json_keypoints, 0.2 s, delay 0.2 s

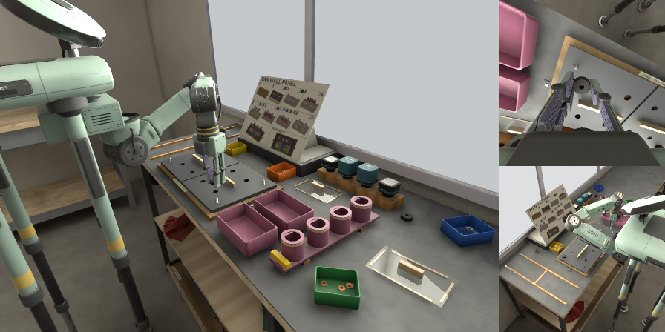R 416 -259 101, 0 0 -100, -38 92 0, 28. Base. Camera 77 -1019 514, 48 77 -42, 83 -55 -7
{"arm": {"points": [415.5, -259.3, 220.8, 424.8, -280.7, 100.7, 406.5, -236.7, 100.9]}, "base": [0.0, 0.0, 0.000]}

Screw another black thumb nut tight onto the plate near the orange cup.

{"arm": {"points": [405.7, -274.9, 193.4, 416.5, -293.3, 73.4, 396.1, -256.5, 73.4]}}
